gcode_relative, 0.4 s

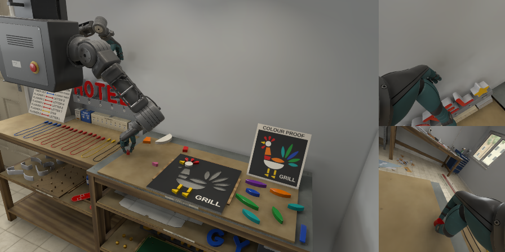R 258 -227 46, 0 1 -100, -74 67 1, 5, tips 15 31 124, 16 59 126, 7 44 68, -10 40 60. L 541 61 481, 0 0 -100, -100 0 0, 96, tips 15 12 123, 21 -106 124, 4 -106 125, -13 -107 122. Base. Camera -759 -1003 737, 85 35 -38, 41 -91 7

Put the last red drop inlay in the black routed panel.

T1 G91 G1 X8.3 Y-76.9 Z26.6 A-0.1 B-0.1 C-20.3 S0.0
T1 M100 (middle) 0.1 0.1 -2.4
T1 M100 (ring) 0.0 1.0 -1.5
